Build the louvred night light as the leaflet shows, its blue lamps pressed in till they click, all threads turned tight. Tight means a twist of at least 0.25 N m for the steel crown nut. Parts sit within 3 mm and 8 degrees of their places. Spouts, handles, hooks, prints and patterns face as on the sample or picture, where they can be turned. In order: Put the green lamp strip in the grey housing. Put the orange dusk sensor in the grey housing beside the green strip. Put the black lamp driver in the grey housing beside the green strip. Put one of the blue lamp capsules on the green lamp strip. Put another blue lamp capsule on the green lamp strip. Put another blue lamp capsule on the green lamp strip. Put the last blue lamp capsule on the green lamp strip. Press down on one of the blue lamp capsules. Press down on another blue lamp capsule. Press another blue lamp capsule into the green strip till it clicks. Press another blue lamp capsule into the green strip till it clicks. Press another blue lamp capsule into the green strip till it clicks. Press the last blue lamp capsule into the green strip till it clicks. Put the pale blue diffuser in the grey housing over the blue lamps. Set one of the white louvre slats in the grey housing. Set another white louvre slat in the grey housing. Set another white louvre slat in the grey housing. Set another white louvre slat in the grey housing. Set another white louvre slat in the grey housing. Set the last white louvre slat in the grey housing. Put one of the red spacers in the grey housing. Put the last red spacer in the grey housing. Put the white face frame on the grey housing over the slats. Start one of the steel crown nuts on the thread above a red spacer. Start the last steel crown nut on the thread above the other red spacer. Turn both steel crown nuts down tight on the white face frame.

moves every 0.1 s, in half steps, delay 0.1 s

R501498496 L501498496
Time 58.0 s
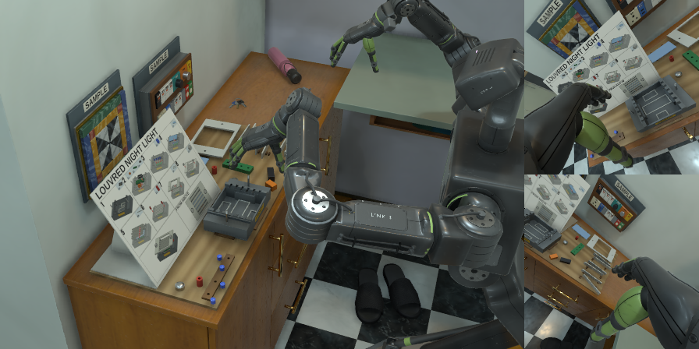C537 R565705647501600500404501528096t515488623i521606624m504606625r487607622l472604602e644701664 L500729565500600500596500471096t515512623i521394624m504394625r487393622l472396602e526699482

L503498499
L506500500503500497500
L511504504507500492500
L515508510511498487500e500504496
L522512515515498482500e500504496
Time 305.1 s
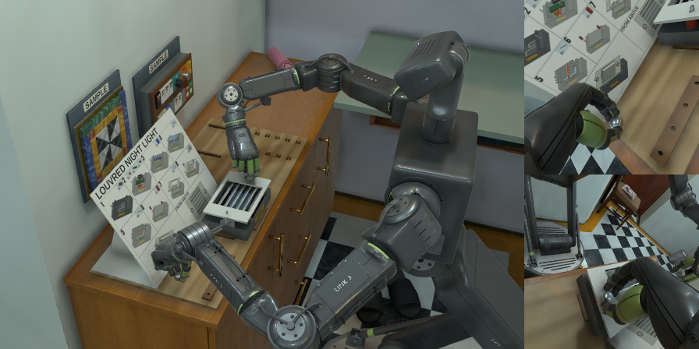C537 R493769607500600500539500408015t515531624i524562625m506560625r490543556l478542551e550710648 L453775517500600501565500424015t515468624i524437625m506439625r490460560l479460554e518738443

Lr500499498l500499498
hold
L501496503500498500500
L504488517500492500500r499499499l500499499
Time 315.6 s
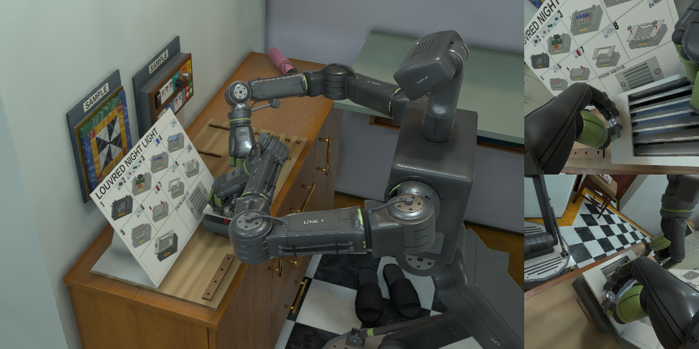C537 R494769608501600497496497400014t514533623i524562625m506563625r490540563l479539557e563720658 L480768568496600501598504479013t517466624i523438624m506437624r490460562l479460556e498722483

R501496496499600502500t503518494i498492498m500491497 L498496495502600501500t498482493i499507498m500508497r500500497l500500498
R501496496499586502500t502514496i499494499m501493498r500500497l500500498e550464532 L497496497502588501500t498486495i499505499m500506498l500499498
R501496498499576502500t502510497i499496499m501495498l500500498 L497498497502578501500t497489496i500504499m500505498r500499497l500499498
R501496498499572502500t501507498i499497499m501496498r500501497l500500498 L497498497502572501500t497491497i500503499m500504499l500499498
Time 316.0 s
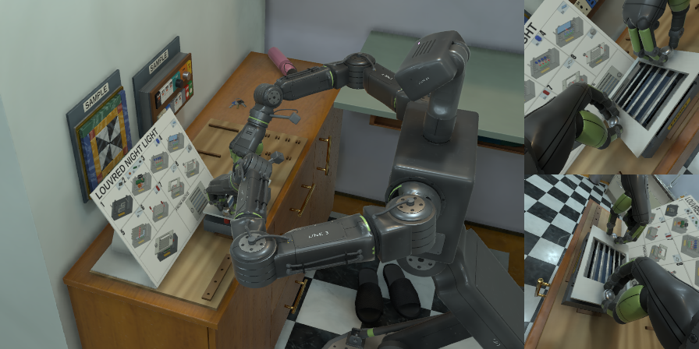C537 R494769608498600498439497421015t515533624i524563625m505562625r490540560l479540555e573715664 L480768568498600502568503427014t517467624i523438625m506436625r490460559l479460553e499719471

R501498498500570500500t501504499i499498499m500497499l500501498 L496496499502570501500t497492498
R501498496500568500500t500502499i499499499m500498499e498488499 L496496499504570501500t498490497m500505498r499499499l500499499
R501498496500570500500t500504499i499497499m500496499r499501500l500501500 L496496499504570501500t498487496i499504499m500506498
R501498498499574502500 L496498500502574501500r499499499
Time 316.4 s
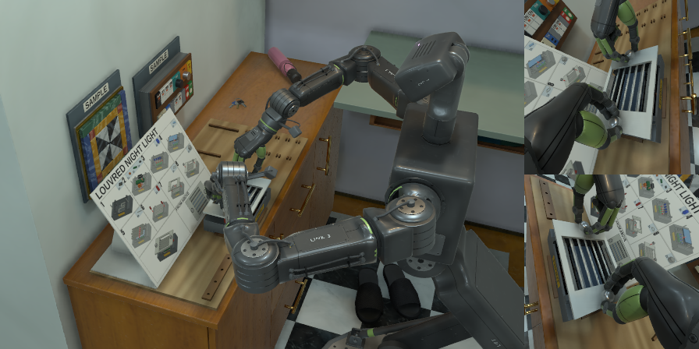C537 R494769607497600499408497461017t515532624i524564625m506563625r490541558l479540552e575712666 L480767568500600503523503403015t516468624i524438625m506436625r490459557l478459551e500718468

R501496498499580502500t501509498i499495499m500494498 L497498501502580501500i499505499m500507498r500498499e498548546
R501496498500584500500t502514496i499493499m499492497r500501499l500500499e447508471 L497496501502586501500e501564566
R499498497500594500500i499493498 L497498501502596501500
R500498500500608500500t502514496l500501499e412508437 L499498502502610501500t498489497i500503499m500505498
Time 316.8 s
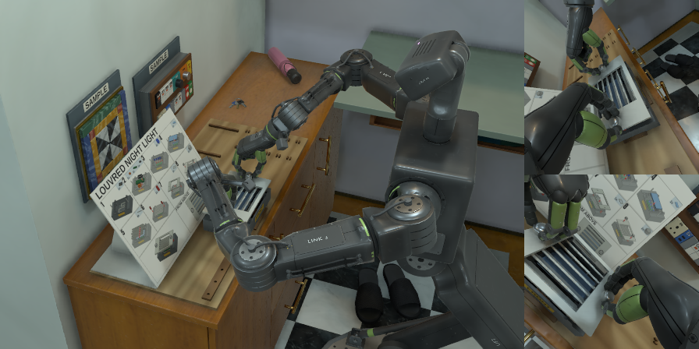C537 R494769607497600501402497517016t515532624i523563625m506563625r490542558l478541552e568713662 L480767568502600503467503406015t516467624i523438625m506436625r490457556l478458551e500726477

R500496500500604500500t501507498i500497499m500497499 L499498502503606499500t499495499i500502500m500503499
R501496498500586500500t500499500i500501500m501501500r500499501l500500501e434506441 L501498503503586499500t500501500i500499500m500499500
R503496499500556500500t500498500i500503500m501503500 L503496503502556501500t500502500i500498500m500498500
R503498499503524499500t500496500i500505500m500505500e481494482 L504498501502526501500t499504500i500495500m500495500
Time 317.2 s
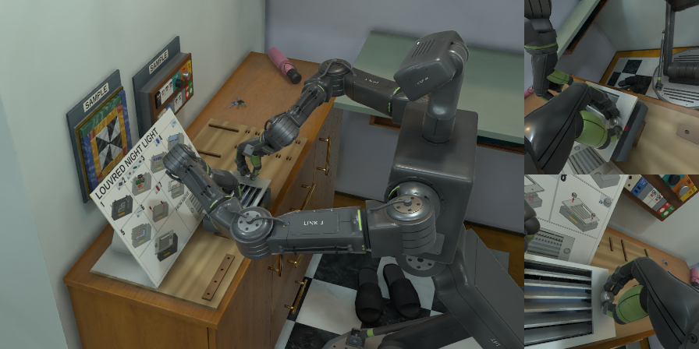C537 R494769607498600503437496577017t514531624i524563625m506562625r490542557l478542552e552716650 L479767568504600502413505450017t516468624i524437625m506436625r490457556l478458551e499724499

R503498499i500505500m500505500
R501498498500500500500i500502500 Lt499502500
Rt501498500i500501500m500502500r500500502l500500502 Lt499501499
Rt501498500
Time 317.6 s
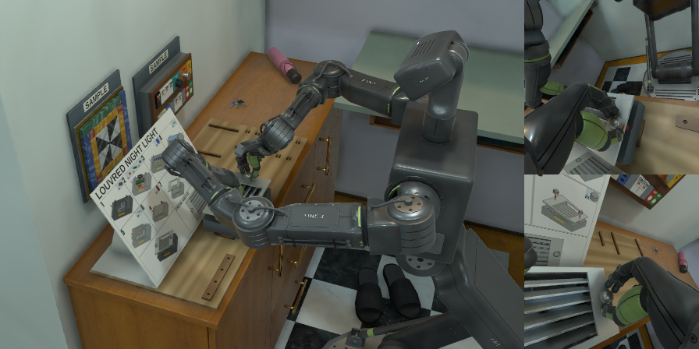C537 R494769607498600504445495583026t514527624i524568625m506568625r490541558l478541553e550715647 L479767568504600502408505460025t516473624i524433625m506431625r490457556l478458551e500723504

R503498499r500499506l501498503
R503498499500494500500l501499503 L503498499500494500500t500501500r500501501l500500501
R503496499500470500500r500499505 L501496498500470500500t500502501r500501502l501502503
R501496498500442500500i500501500r500500502l500500503 L499496497500442500500i500499500r500503503
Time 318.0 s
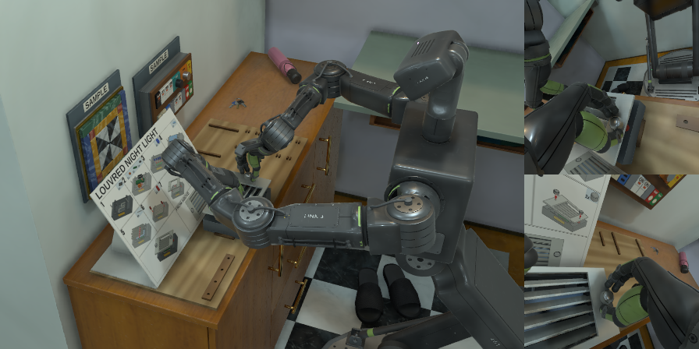C537 R494769607498600504444496583028t515525624i524568625m506569625r490540563l478540556e550715648 L479767568504600502409505459026t515473624i524433625m506431625r490457556l478458551e500723503

R503496499500412500500r500500502l500500502e566482559 L501496496499412502500r500502506l500501502
R504496500500392500500 L503496497499394502500r500500504l500500502
R504494500500394500500l501500501 L503496497502394501500r500500503l500500502e508508392
R502496501500402500500e569488543 L503496499504402500500r500500502
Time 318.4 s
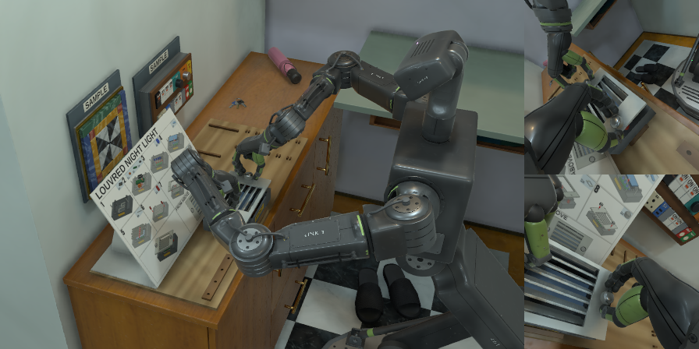C537 R494769607497600502404497528029t515525624i524569625m506569625r490540566l478540559e567711661 L479767568501600503456503410029t515475624i524432625m506431625r490459562l478460555e500728478

R499498502499412502500e549478529 L503496499503412499500r500500502l500500502
R499498502497422501500l500499501 L503498499503422499500r500500502
R502498501498430499500 L504498501502430501500r500500502l500500502e509518482
R500498500500434500500 L504498501500434500500r500500502e509536499
